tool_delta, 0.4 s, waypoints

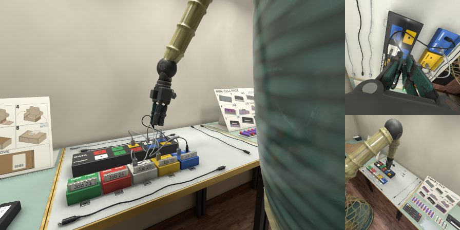R -69 164 692, -20 97 -12, 50 0 -86, 11. Base. Camera 1096, 0 20 98, 100 2 0

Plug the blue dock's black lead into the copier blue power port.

R506505567501493503489 B500500499
